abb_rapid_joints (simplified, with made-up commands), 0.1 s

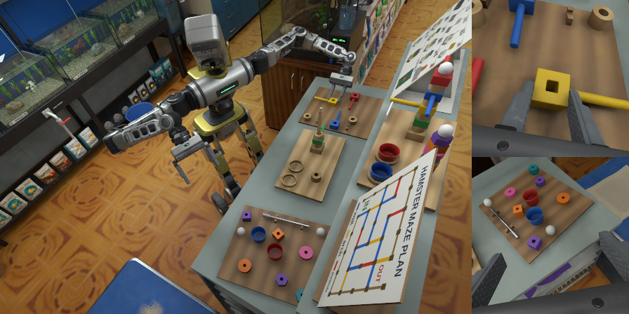R joints 99 85 -71 132 -107 77 48, 434 -320 245, 77 0 -64, 0 -100 0, 110. L joints 95 105 -111 83 -39 80 -102, 303 486 33, 28 -71 -65, -93 -37 0, 39. Torso joints 366. Base. Camera 1071 -462 1010, -60 27 -75, 55 82 -16
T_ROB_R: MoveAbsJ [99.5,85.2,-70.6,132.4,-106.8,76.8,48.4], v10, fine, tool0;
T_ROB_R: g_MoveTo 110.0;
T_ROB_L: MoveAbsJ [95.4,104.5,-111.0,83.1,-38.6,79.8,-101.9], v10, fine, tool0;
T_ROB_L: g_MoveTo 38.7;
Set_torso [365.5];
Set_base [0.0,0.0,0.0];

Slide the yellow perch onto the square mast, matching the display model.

T_ROB_L: MoveAbsJ [95.4,104.8,-109.9,83.4,-39.0,80.4,-100.9], v50, fine, tool0;
T_ROB_L: g_MoveTo 28.9;
Set_base [-0.1,0.0,0.0];
